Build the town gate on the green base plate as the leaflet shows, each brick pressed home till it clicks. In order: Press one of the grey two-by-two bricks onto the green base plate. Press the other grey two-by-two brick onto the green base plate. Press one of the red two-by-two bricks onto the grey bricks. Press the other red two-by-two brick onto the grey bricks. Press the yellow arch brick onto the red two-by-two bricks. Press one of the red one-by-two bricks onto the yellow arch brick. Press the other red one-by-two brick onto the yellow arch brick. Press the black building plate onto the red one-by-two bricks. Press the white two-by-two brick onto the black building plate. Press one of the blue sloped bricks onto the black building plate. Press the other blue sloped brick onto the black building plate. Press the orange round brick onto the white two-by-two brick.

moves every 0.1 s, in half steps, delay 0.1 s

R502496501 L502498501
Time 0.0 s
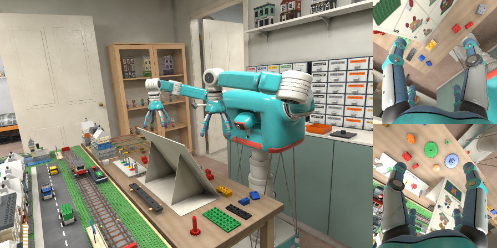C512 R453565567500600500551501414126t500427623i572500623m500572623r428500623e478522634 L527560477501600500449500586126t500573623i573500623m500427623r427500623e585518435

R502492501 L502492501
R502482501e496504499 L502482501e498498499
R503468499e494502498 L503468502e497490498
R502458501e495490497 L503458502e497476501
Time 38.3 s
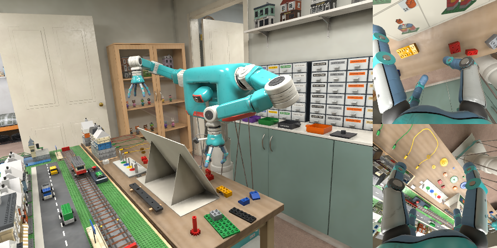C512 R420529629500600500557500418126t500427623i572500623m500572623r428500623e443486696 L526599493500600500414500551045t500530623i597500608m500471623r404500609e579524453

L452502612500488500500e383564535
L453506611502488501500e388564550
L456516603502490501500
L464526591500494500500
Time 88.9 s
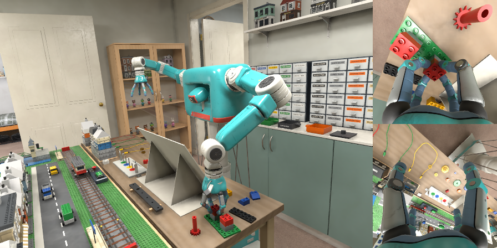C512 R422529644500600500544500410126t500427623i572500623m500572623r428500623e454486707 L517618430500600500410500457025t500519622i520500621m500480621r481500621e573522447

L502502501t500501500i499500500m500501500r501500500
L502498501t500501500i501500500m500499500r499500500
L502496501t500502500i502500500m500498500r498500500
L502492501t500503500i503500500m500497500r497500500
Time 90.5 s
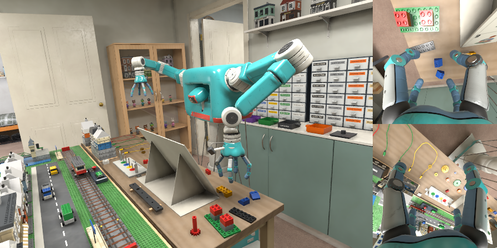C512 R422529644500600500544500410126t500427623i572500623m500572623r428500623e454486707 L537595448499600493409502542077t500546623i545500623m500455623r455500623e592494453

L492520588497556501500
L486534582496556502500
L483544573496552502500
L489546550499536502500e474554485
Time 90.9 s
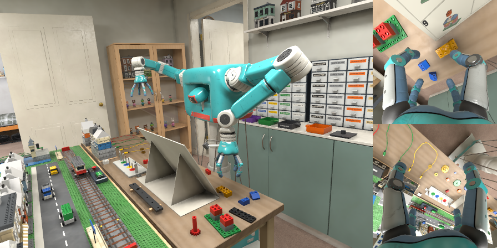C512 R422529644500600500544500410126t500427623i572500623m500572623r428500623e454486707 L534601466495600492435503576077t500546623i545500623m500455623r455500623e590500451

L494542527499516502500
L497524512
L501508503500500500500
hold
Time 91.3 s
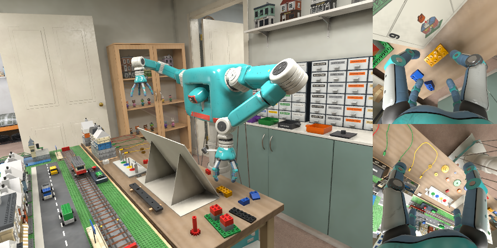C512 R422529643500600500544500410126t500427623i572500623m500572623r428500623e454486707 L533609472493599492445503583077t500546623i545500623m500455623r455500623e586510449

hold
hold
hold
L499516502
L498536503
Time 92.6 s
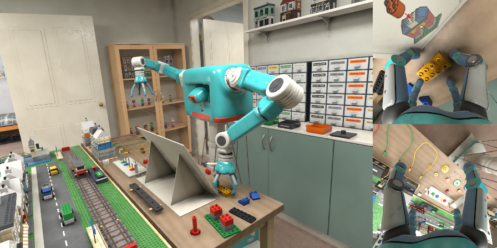C512 R422529643500600500544500410126t500427623i572500623m500572623r428500623e454486707 L532624472493599492445503583077t500546623i545500623m500455623r455500623e583522449

hold
Lt500496500i496500500m500504500r504500500
Lt500495500i495500500m500505500r505500500
Lt500495500m500505500
Lt500495500i495500500m500505500r505500500
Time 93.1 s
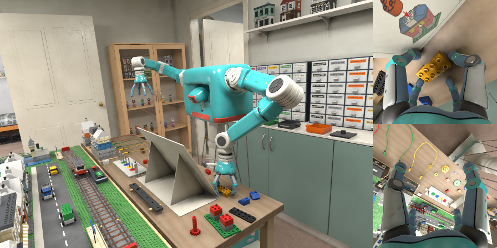C512 R422529644500600500544500410126t500427623i572500623m500572623r428500623e454486707 L532624472493599492445503583070t500542623i542500623m500458623r457500623e583523449

Lt500495500i495500500m500505500r505500500
Lr505500500
Lt500493498i491500498m500510498r509500498
Lt500488497i484500496m500517496r515500497
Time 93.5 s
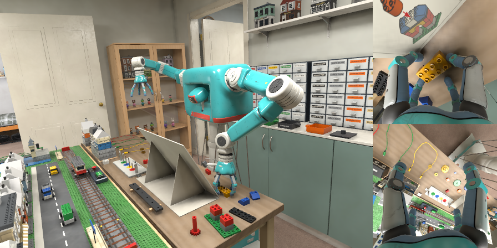C512 R422529643500600500544500410126t500427623i572500623m500572623r428500623e454486707 L532624472493599492445503583061t500537623i537500623m500462623r463500623e583523449

L502496501r513500497
L502484501t500493498i495500499m500511497r504500499
L500472500t500492498m500513497r501500500
L500458500t500486496i491500497m500521494r507500498
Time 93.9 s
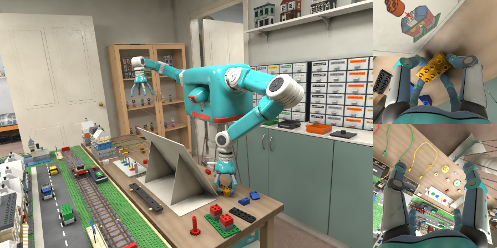C512 R422529643500600500544500410126t500427623i572500623m500572623r428500623e454486707 L532623472493599492445503583059t500536623i526500621m500464623r475500620e583522449

L502452501t500481494i484500493m500527490r514500494
L502460501t500480494m500528490
L502474501t500481494i488500495m500526490r506500497
L500486500t500483495i490500497m499524492r500500501
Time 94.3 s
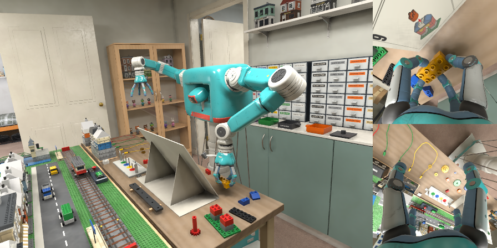C512 R422529644500600500544500410126t500427623i572500623m500572623r428500623e454486707 L532614473493599492445503583057t500535623i524500620m500464623r484500617e585515449

Lt500485496i492500498m499522493r498500502
L500496500t500486496i493500498m499521494r497500502
Lt500487496i494500498m499519494
L501494498t500488497i496500499m499518495r497500501
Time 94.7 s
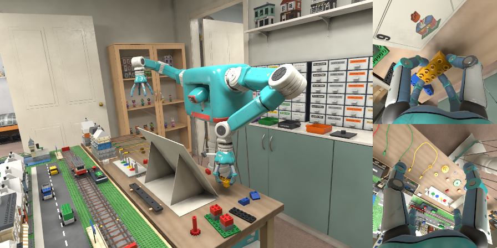C512 R422529643500600500544500410126t500427623i572500623m500572623r428500623e454486707 L532613472493599492445503583058t500536623i525500621m500464623r481500619e585514449

L501476496500502500500m499517495
L502456489m499517495
L507442468501504498500i495500498m499518495
L513440444501506498500t500487497i494500498m499518495r501500500
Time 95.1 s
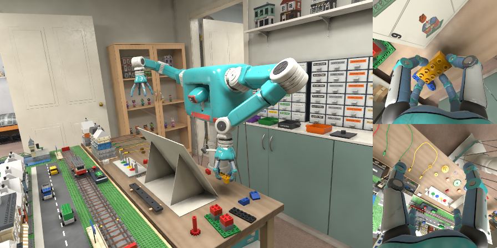C512 R422529643500600500544500410126t500427623i572500623m500572623r428500623e454486707 L533606470493599492446503584058t500536623i525500621m500464623r479500619e587509449

L515454419501506498500t500487496m498519494r501500499
L516474400501508498500m498519494
L508492393501508498500m498519495
L497506392501508498500t500486496m498519494
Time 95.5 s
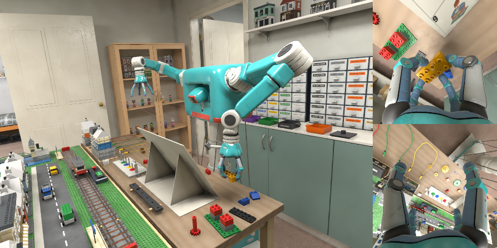C512 R422529644500600500544500410126t500427623i572500623m500572623r428500623e454486707 L536598451494600493450503587058t500536623i525500621m500464623r480500619e592496452

L474510399501508498500i492501497m498520494r501500500
L452508409500508500500t500485496i492501497m498521494r502500500
L443514424500506500500i492501497m498521494
L445524442501506498500i493501497m498521494r501500500e452548482
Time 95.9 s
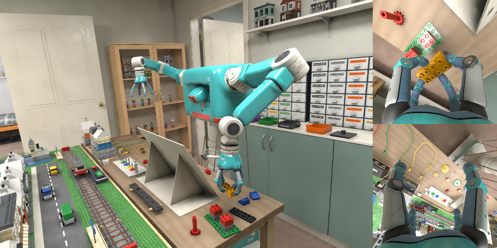C512 R422529643500600500544500410126t500427623i572500623m500572623r428500623e454486707 L529601430494600494455502589058t500536623i525500621m500464623r481500619e588501450

L463530466t500486496m497520494r499500500
L482530483t500487496i494501498m497519494
L498520496t500487497i495501499m497518495r498500501
L501508498i495501498m497519494r499500500
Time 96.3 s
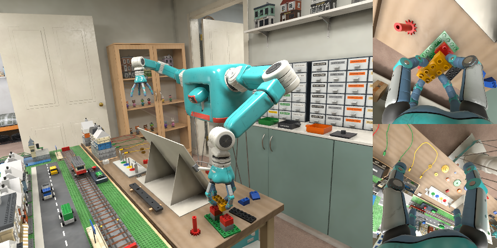C512 R422529643500600500544500410126t500427623i572500623m500572623r428500623e454486707 L522608423495600495457502590058t500536623i525500620m500464623r481500619e579510447

Lt500486496i493501498m497520494
Li493501497m497520494
Li494501498m497519494
Li494501498m496520494
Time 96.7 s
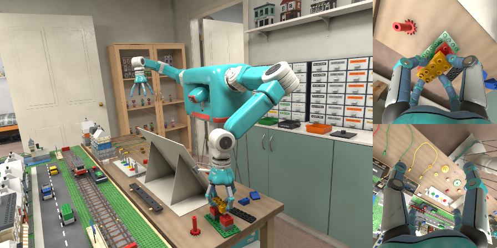C512 R422529643500600500544500410126t500427623i572500623m500572623r428500623e454486707 L521608423495600495457502590058t500536623i525500620m500464623r480500619e579511447

L502498501i493501498m496520494r501500500
L503508499499502502500i493501498m496521494
L506516499i493501498m496520494
L504518501502502501500i494501498m496520494
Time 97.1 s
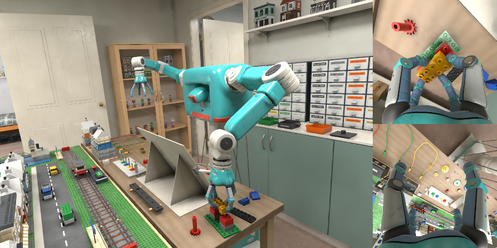C512 R422529644500600500544500410126t500427623i572500623m500572623r428500623e454486707 L522610423494600495457502590058t500536623i525500621m500464623r481500619e579512447

L502512501i494501498m496520494
L500508500i495501498m496519494r499500500
L500506500t500487496i495501498m496519494
L502512501i496501499m496518495
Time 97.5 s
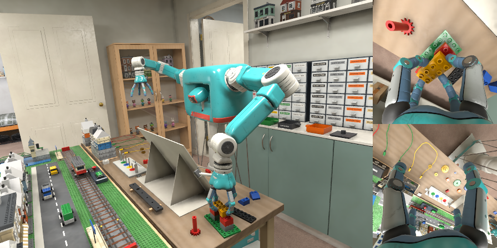C512 R422529644500600500544500410126t500427623i572500623m500572623r428500623e454486707 L522612423493600495458501591058t500536623i525500621m500464623r481500619e578514447

L502518501t500486496i495501498m496520494
L502522501t500484495i492501497m496522493r503500499
L503526499t500483495i488500495m500524492r505500498
L503528499t500483495i487500495m500526492r506500498
